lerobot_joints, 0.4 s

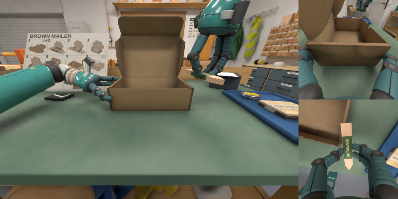R joints 90 58 -52 112 -96 101 -37, 477 -151 971, 13 0 -99, 30 -95 4, 18, tips 0 -19 145, 12 16 146, -12 16 146. L joints 52 31 -4 69 -76 88 -167, 552 111 895, -3 -96 -27, -100 4 -1, 126, tips 0 89 136, 12 -88 137, -12 -87 138. Torso joints 440. Base. Head 0 24. Camera 197 0 1012, 91 0 -41, 0 -100 0
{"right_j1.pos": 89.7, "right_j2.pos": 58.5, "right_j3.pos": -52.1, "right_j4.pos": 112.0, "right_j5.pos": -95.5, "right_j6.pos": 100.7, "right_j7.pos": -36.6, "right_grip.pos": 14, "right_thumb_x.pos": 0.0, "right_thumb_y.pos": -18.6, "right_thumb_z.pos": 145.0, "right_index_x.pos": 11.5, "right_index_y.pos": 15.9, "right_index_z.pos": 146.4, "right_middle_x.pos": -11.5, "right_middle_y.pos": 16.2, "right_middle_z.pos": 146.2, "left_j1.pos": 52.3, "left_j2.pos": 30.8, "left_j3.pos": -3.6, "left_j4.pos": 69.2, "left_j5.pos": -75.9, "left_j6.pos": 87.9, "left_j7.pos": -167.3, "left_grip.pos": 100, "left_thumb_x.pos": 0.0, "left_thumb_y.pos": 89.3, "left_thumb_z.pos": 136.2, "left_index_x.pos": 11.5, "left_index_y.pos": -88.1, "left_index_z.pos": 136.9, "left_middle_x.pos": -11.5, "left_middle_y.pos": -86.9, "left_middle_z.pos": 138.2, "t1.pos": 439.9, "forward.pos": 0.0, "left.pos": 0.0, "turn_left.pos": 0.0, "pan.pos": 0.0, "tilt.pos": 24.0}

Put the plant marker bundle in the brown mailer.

{"right_j1.pos": 99.4, "right_j2.pos": 41.0, "right_j3.pos": -60.7, "right_j4.pos": 97.6, "right_j5.pos": -101.7, "right_j6.pos": 97.7, "right_j7.pos": -15.6, "right_grip.pos": 2, "right_thumb_x.pos": 0.0, "right_thumb_y.pos": -3.2, "right_thumb_z.pos": 138.9, "right_index_x.pos": 11.5, "right_index_y.pos": 4.4, "right_index_z.pos": 142.2, "right_middle_x.pos": -11.5, "right_middle_y.pos": 5.5, "right_middle_z.pos": 142.7, "left_j1.pos": 52.3, "left_j2.pos": 30.8, "left_j3.pos": -3.7, "left_j4.pos": 69.1, "left_j5.pos": -75.9, "left_j6.pos": 87.8, "left_j7.pos": -167.4, "left_grip.pos": 100, "left_thumb_x.pos": 0.0, "left_thumb_y.pos": 77.7, "left_thumb_z.pos": 142.5, "left_index_x.pos": 11.5, "left_index_y.pos": -79.6, "left_index_z.pos": 141.2, "left_middle_x.pos": -11.5, "left_middle_y.pos": -77.8, "left_middle_z.pos": 142.7, "t1.pos": 440.3, "forward.pos": 0.1, "left.pos": 0.0, "turn_left.pos": 0.0, "pan.pos": 0.0, "tilt.pos": 23.9}
